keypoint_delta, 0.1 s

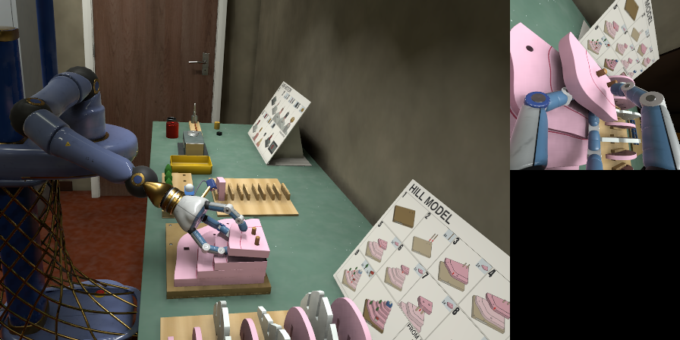R 0 509 866, 89 36 -26, -7 -45 -89, 46, tips 0 -31 146, 31 17 147, -25 12 145. Base. Camera 617, 3 36 93, 100 -9 0

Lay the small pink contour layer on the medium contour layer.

R504489499484528509490527498t500497501i500499500m495504501 B500500500
